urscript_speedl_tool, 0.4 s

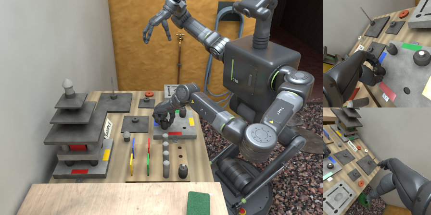R -16 379 1135, 1 100 0, -95 1 -31, 96, tips 15 -12 123, 21 106 124, 4 106 125, -13 107 122, -28 104 102. L 14 653 838, -1 100 0, 87 1 -50, 26, tips 15 -25 124, 24 -67 125, 6 -66 125, -10 -42 56, -22 -41 51. Base. Camera 700, 0 56 83, 100 0 0

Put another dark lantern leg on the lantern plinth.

speedl(in_tool([0.000, 0.000, 0.000, 0.00, 0.00, 0.00]), a=5) # right
rq_move(0) # right
set_thumb([0.000, 0.000, 0.000]) # right
set_index([0.000, 0.000, 0.000]) # right
set_middle([0.000, 0.000, 0.000]) # right
set_ring([0.000, 0.000, 0.000]) # right
set_little([0.000, 0.000, 0.000]) # right
speedl(in_tool([0.001, -0.001, -0.006, 0.00, 0.00, 0.00]), a=5) # left
rq_move(173) # left
set_thumb([-0.005, 0.048, 0.010]) # left
set_index([0.003, -0.029, 0.006]) # left
set_middle([0.001, -0.028, 0.008]) # left
set_ring([0.000, 0.000, 0.000]) # left
set_little([0.000, 0.000, 0.000]) # left
set_base([0.000, 0.000, 0.000])
